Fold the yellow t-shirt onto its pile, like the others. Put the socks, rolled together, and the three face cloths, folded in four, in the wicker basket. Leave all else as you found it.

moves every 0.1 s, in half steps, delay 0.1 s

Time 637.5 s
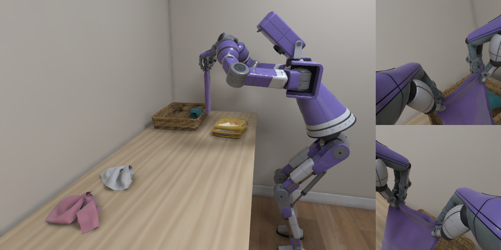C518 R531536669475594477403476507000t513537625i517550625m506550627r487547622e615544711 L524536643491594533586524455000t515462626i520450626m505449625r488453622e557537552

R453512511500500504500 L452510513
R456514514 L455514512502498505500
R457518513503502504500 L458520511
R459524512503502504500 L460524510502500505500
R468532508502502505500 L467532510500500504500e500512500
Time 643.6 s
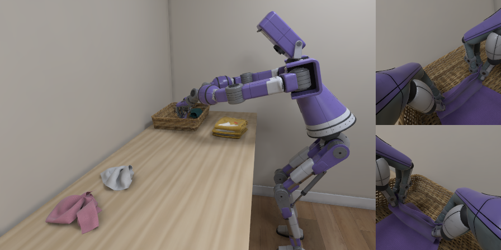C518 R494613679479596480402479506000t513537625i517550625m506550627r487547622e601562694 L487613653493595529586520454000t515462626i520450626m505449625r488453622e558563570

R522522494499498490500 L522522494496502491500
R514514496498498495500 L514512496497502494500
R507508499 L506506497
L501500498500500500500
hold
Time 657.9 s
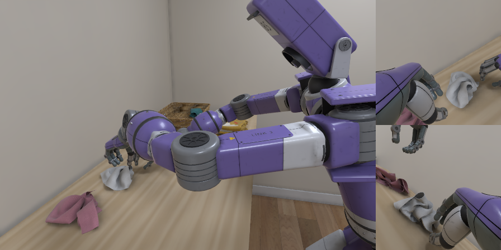C518 R445624495442580485422440480026t515526624i521568625m504568625r488568622e557567517 L441596449502596526589510456024t515473624i521434625m504433625r488433622e502555362

R486514497
R495506497
R498500499500500500500
hold
hold
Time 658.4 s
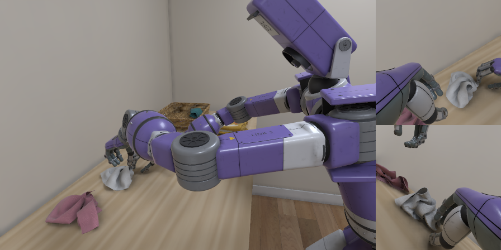C518 R442627495441579485423439481026t515526624i521568625m504568625r488568622e553569512 L441596449502596526589510456024t515473624i521434625m504433625r488433622e502555362

R498502499499502502500t500503500i500498500m500497500r500497500
R496504500500502504500t500505500i500496500m500495500r500495500
R493508501499504506500t500505500i500496500m500495500r500495500
R488508500499506506500t500504500i500496500m500496500
R488508498500506504500t500504499m500499500r500498500
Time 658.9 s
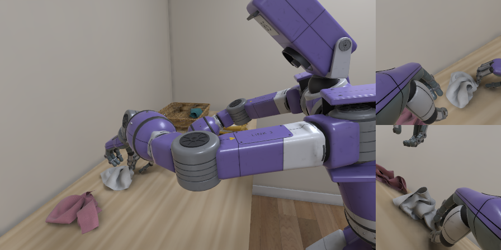C518 R441628495438577485425436483017t515531624i521564625m504563625r488563622e553571511 L441596449502596526589510456024t515473624i521434625m504433625r488433622e502555362

R485504499500506504500t500501500m500499500
R487504499498506504500t500505498i500498499m500498499
R487500499t501510497i500494498m500496499r500495500
R486500497501504503500t500499500i500500501m500501500r499500500
R485500499t500495502i500502501m500502501r500501500
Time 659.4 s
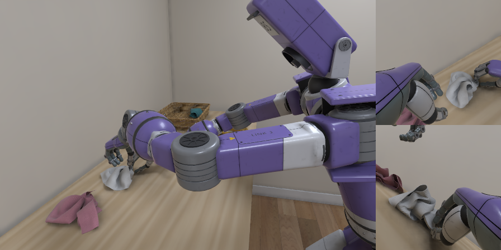C518 R437629495435575488426434487005t516539622i521558624m504559625r488560622e551575507 L441596449502596526589510456024t515473624i521434625m504433625r488433622e502555362

R486502497i500503501
R485498499499502502500
R488500498
R491502500
hold
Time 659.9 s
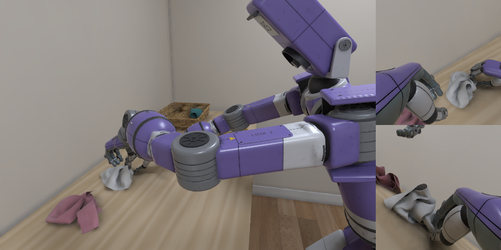C518 R434629494434574489427433488014t515532625i521561625m504562626r488562622e548576502 L441596449502596526589510456024t515473624i521434625m504433625r488433622e502555362

R498500499
hold
hold
R500500500501500494500
R498500499501500489500
R496500500504498484500
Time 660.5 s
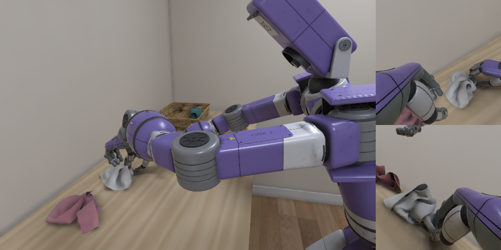C518 R433629494436576489425435488014t515533625i521561625m504562626r488562622e547575502 L441596449502596526589510456024t515473624i521434625m504433625r488433622e502555362

R495500497504498480500
R495500497504498477500
R495500497504500477500
R495500502504500480500
R496500500503500486500
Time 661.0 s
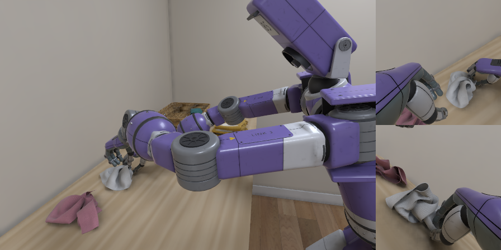C518 R433629493451587491415450485013t515533624i521561625m504562626r488562622e542566499 L441596449502596526589510456024t515473624i521434625m504433625r488433622e502555362

R497498501502500492500
hold
hold
hold
R500502500t500503500i500497500m500497500r500497500
Rt500506500i500495500m500494500r500495500
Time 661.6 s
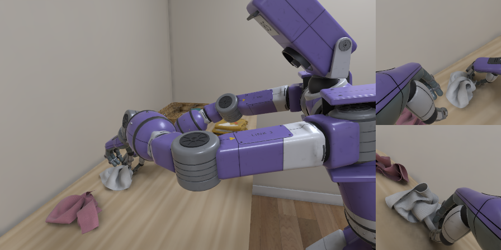C518 R432629494455589492412454484014t515532625i521561625m504562626r488562622e539563496 L441596449502596526589510456024t515473624i521434625m504433625r488433622e502555362

R503504499i500495500r500495500
Rt500505500i500495500m500494500r500494500
R502502501t500505500i500495500m500494500r500494500e504506505
R502502501t500505500i500495500m500494500r500494500e504506505
Rt500506499i500494499m500494499r500494500e503504504
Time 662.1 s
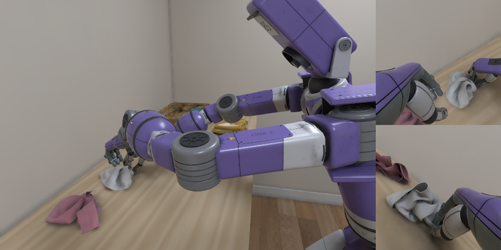C518 R433630494455589492412454484000t516539625i521555626m504553626r488553622e540563496 L441596449502596526589510456024t515473624i521434625m504433625r488433622e502555362

Rt500507499i500493498m500494499r500495500
Rt500504499i499496499m500498499
Rt501512495i499492497m500495497
Rt502521492i498487495m501493496
Rt503526489i498484493m501491495
Ri498485494m501492496
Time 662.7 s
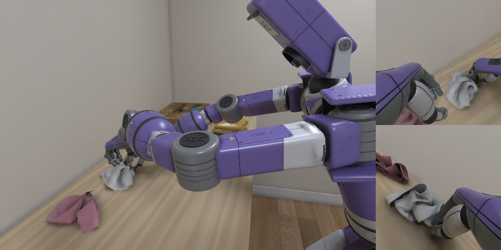C518 R433630494455589492412454484000t515540625i521553626m504550626r488547622e540564497 L441596449502596526589510456024t515473624i521434625m504433625r488433622e502555362

hold
Rt504525490
hold
R500500500
R502494501
R504486502
R505478503
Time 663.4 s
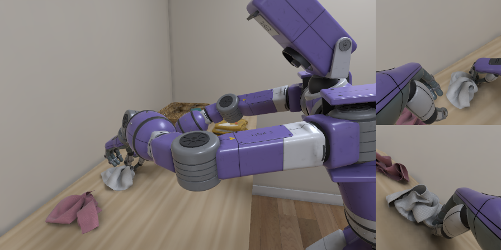C518 R433629494455589492412454484000t514540625i519554626m504550626r488547622e540563497 L441596449502596526589510456024t515473624i521434625m504433625r488433622e502555362

R508470502
R508466502
R510468503499500497500
R511470501
R511470504500502496500
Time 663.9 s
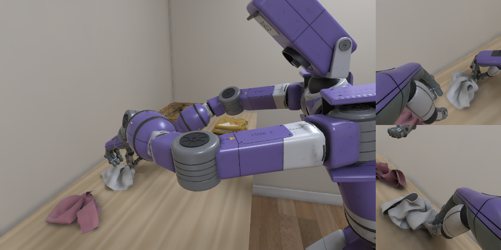C518 R435622495456589492412455484000t514540625i519554626m504550626r488547622e543557504 L441596449502596527589510456024t515473624i521434625m504433625r488433622e502555362

R514470503500502496500
R514468503501504494500
R512476502
R506482501500502496500
R504492502
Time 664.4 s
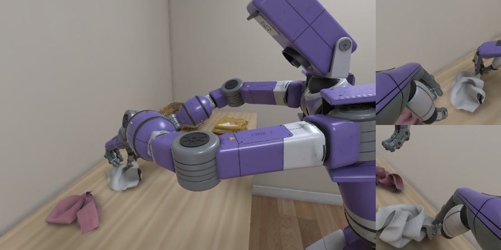C518 R439615495459591494410458486000t514540625i519554626m504550626r488547622e546550510 L441596449502596527589510456024t515473624i521434625m504433625r488433622e502555362

hold
hold
hold
hold
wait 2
R501488498500502500500 L507498488505498498500t500503500i500497500m500497500r500497500
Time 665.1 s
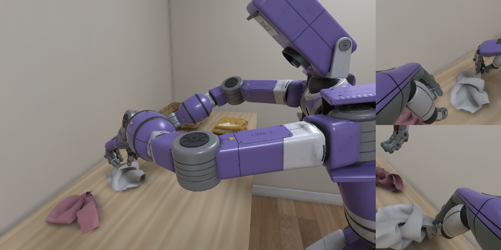C518 R439614495460591494410459487000t514540625i519554626m504550626r488547622e546548510 L441596449502596526589510456024t515473624i521434625m504433625r488433622e502555362

R505474496499502497500 L515494472512496495500
R508458493497504496500 L524492452519496494500
R512448491498504495500 L531490439524494493500
R515442493498506495500 L535490432528492490500
R517438489498506495500 L537490436528492490500
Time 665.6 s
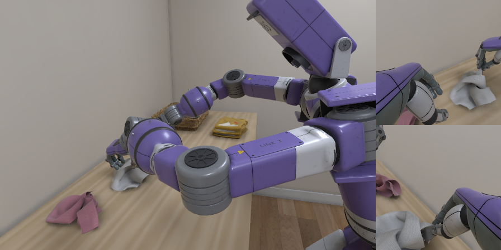C518 R441605494462592494408462490000t514540625i519554626m504550626r488547622e547541511 L446594439504591540591513461030t515476624i521431625m504430625r488430622e505557348

R518436487497506494500e518448510 L536494438528492490500
R520436484498504492500e519458511 L533498443527492492500
R521434482498504492500e524474518 L532502447529490493500
R525438479498506495500e523478517 L532506454526490494500
R525434479497506496500e522464510 L529500459524492497500
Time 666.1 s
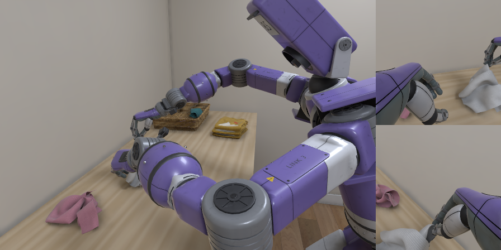C518 R446588490467594494406467495000t514540625i519554626m504550626r488547622e553530515 L455593425506578563595515473030t515476624i521431625m504430625r488430622e515562326

R527438476498506495500 L527504460523492496500
R526440473498506495500 L525504463523490496500
R525440471498506495500 L524506465523490496500
R528442470497504494500 L522506469522492498500
R529444468497504494500 L521506470520492497500
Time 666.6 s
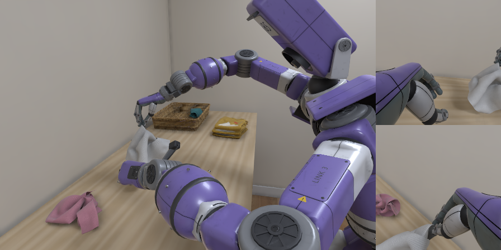C518 R453572484470595494404470501000t514540625i519554626m504550626r488547622e558521516 L462593416501563577597517484030t515476624i521431625m504430625r488430622e527565314

R530444466498506495500 L523506471520490497500
R531446464498506495500e513476498 L523506474520490497500
R532446463497506496500 L522506476520492497500
R533450465497506496500 L521506478520492497500
R534452464498506495500e508484498 L522506480518492496500
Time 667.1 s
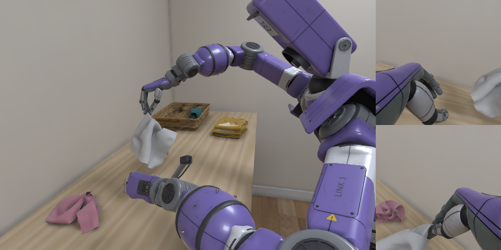C518 R461557475474596493404474507000t514541625i519554626m504550626r488547622e562513516 L467594409496549587598517495030t515476624i521431625m504430625r488430622e537569307

R536452460497506494500e506486497 L522508480518492496500
R536454460496506495500e505486496 L521506482518492496500
R538456459497506496500e503490495 L521508482518492496500
R539458458497506496500e498494495 L521506486518492496500
R540460456496506495500e495496493 L519508486518492496500
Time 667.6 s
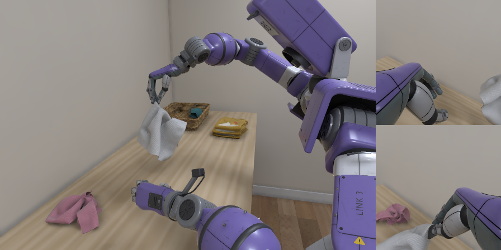C518 R471546464477597492403478513000t514541625i519554626m504550626r488547622e563509515 L473595404491534593599514505030t515476624i521431625m504430625r488430622e548578304

R540460456496506495500e494492490 L517506486517494498500
R540464456497506496500e491494488 L517510486515494497500
R541464454497506496500e490492485 L517508489515494497500
R541468454497506496500e485496485 L517508489515494497500
R535474462497506496500e486494483 L512506491513496498500
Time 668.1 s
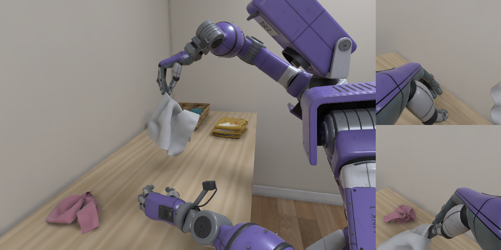C518 R482536453479597490404481519000t514541625i519554626m504550626r488547622e562508512 L477596401486521597599509512030t515476624i521431625m504430625r488430622e560587305

R524482472e495490488 L508504493508496498500
R513492484 L504504497
L502500501503500499500
hold
hold
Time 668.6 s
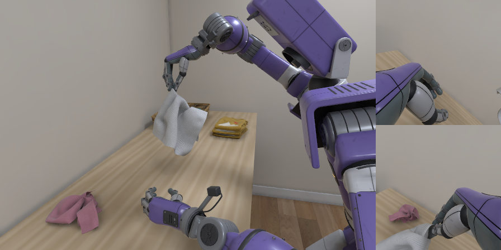C518 R486533448480598490404483521000t514541625i519554626m504550626r488547622e560506510 L479597400484516597599507515030t515476624i521431625m504430625r488430622e565591306

hold
hold
hold
hold
hold
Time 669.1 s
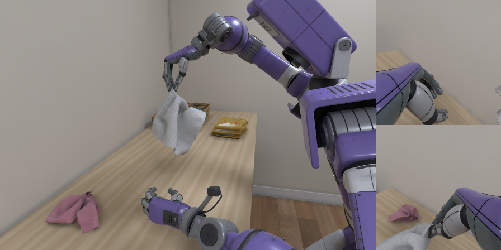C518 R486533448480598490404483521000t514541625i519554626m504550626r488547622e560506510 L479597400484516598599507515030t515476624i521431625m504430625r488430622e565591306

hold
hold
hold
R500498500
hold
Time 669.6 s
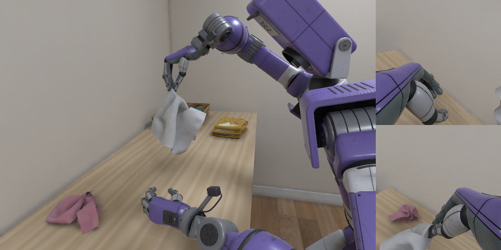C518 R486533448480598490404483521000t514541625i519554626m504550626r488547622e560506510 L479597400484516598599507515030t515476624i521431625m504430625r488430622e565591306

hold
hold
hold
hold
hold
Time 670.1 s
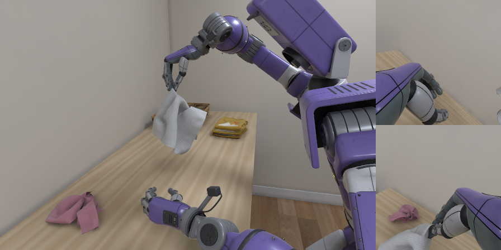C518 R486532448480598490404483521000t514541625i519554626m504550626r488547622e560506510 L479597400484516598599507515030t515476624i521431625m504430625r488430622e565591306

hold
hold
hold
hold
hold
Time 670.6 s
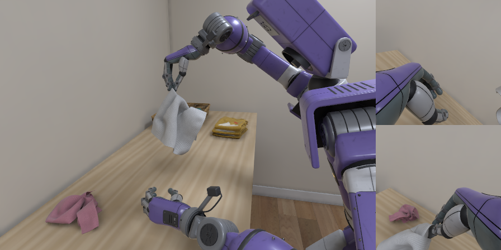C518 R486532448480598490404483521000t514541625i519554626m504550626r488547622e560506510 L479597400484516598599507515030t515476624i521431625m504430625r488430622e565591306

hold
hold
hold
hold
hold
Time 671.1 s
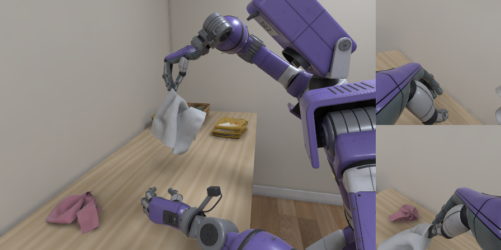C518 R486532448480598490404483521000t514541625i519554626m504550626r488547622e560506510 L479597400484516598599507515030t515476624i521431625m504430625r488430622e565591306

hold
hold
hold
hold
hold
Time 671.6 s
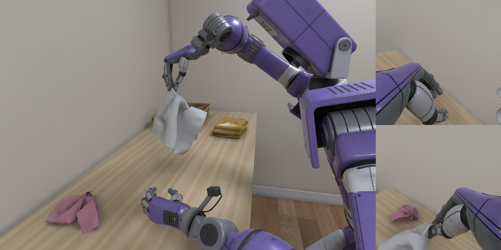C518 R486532448480598490404483521000t514541625i519554626m504550626r488547622e560506510 L479597400484516598599507515030t515476624i521431625m504430625r488430622e565591306

hold
hold
hold
hold
B499501497
